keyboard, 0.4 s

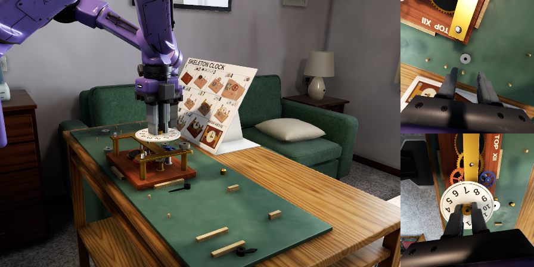R -96 236 791, 0 100 0, 74 0 67, 20. L -98 293 1053, 0 100 0, -70 0 72, 40. Base. Camera 1179, 1 30 95, 100 -3 0

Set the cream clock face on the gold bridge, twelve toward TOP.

R> a22 r2 w46 q35 x20
